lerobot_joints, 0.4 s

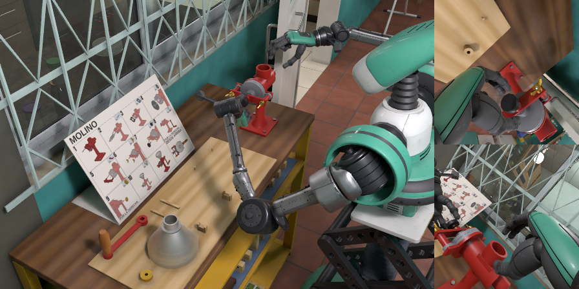R joints 63 80 -41 124 92 -31 2, 516 -178 284, 46 39 -80, 61 52 60, 50, tips 15 15 124, 24 79 125, 6 80 125, -10 40 66, -21 39 59. L joints 50 30 -31 104 77 -76 141, 542 -3 188, 18 -98 -2, -16 -5 99, 50, tips 15 -14 124, 23 -79 126, 7 -79 125, -10 -40 60, -22 -41 54. Torso joints 240. Base. Camera -166 1081 1024, 47 -63 -62, -80 -60 0
{"right_j1.pos": 63.2, "right_j2.pos": 80.3, "right_j3.pos": -41.2, "right_j4.pos": 123.5, "right_j5.pos": 91.8, "right_j6.pos": -31.3, "right_j7.pos": 1.8, "right_grip.pos": 52, "right_thumb_x.pos": 15.1, "right_thumb_y.pos": 14.5, "right_thumb_z.pos": 123.9, "right_index_x.pos": 23.6, "right_index_y.pos": 79.0, "right_index_z.pos": 125.1, "right_middle_x.pos": 6.2, "right_middle_y.pos": 79.6, "right_middle_z.pos": 124.8, "right_ring_x.pos": -9.9, "right_ring_y.pos": 40.3, "right_ring_z.pos": 66.4, "right_little_x.pos": -21.3, "right_little_y.pos": 39.2, "right_little_z.pos": 59.2, "left_j1.pos": 50.4, "left_j2.pos": 29.6, "left_j3.pos": -31.4, "left_j4.pos": 103.9, "left_j5.pos": 76.5, "left_j6.pos": -75.7, "left_j7.pos": 141.1, "left_grip.pos": 52, "left_thumb_x.pos": 15.5, "left_thumb_y.pos": -13.8, "left_thumb_z.pos": 124.3, "left_index_x.pos": 22.9, "left_index_y.pos": -78.6, "left_index_z.pos": 125.8, "left_middle_x.pos": 6.9, "left_middle_y.pos": -78.6, "left_middle_z.pos": 125.1, "left_ring_x.pos": -10.2, "left_ring_y.pos": -40.1, "left_ring_z.pos": 60.1, "left_little_x.pos": -22.1, "left_little_y.pos": -41.1, "left_little_z.pos": 53.8, "t1.pos": 239.5, "forward.pos": 0.0, "left.pos": 0.0, "turn_left.pos": 0.0}

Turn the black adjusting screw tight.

{"right_j1.pos": 63.2, "right_j2.pos": 80.3, "right_j3.pos": -41.2, "right_j4.pos": 123.5, "right_j5.pos": 91.8, "right_j6.pos": -31.3, "right_j7.pos": 1.8, "right_grip.pos": 52, "right_thumb_x.pos": 15.3, "right_thumb_y.pos": 14.2, "right_thumb_z.pos": 124.0, "right_index_x.pos": 23.6, "right_index_y.pos": 79.3, "right_index_z.pos": 125.1, "right_middle_x.pos": 6.2, "right_middle_y.pos": 79.8, "right_middle_z.pos": 124.9, "right_ring_x.pos": -9.9, "right_ring_y.pos": 40.4, "right_ring_z.pos": 66.6, "right_little_x.pos": -21.1, "right_little_y.pos": 39.2, "right_little_z.pos": 59.0, "left_j1.pos": 50.2, "left_j2.pos": 29.5, "left_j3.pos": -31.4, "left_j4.pos": 103.2, "left_j5.pos": 76.9, "left_j6.pos": -75.4, "left_j7.pos": 139.8, "left_grip.pos": 53, "left_thumb_x.pos": 15.6, "left_thumb_y.pos": -13.6, "left_thumb_z.pos": 124.2, "left_index_x.pos": 22.9, "left_index_y.pos": -79.4, "left_index_z.pos": 125.8, "left_middle_x.pos": 6.8, "left_middle_y.pos": -79.3, "left_middle_z.pos": 125.0, "left_ring_x.pos": -10.2, "left_ring_y.pos": -40.2, "left_ring_z.pos": 63.1, "left_little_x.pos": -21.0, "left_little_y.pos": -39.3, "left_little_z.pos": 57.9, "t1.pos": 239.5, "forward.pos": 0.0, "left.pos": 0.0, "turn_left.pos": 0.0}
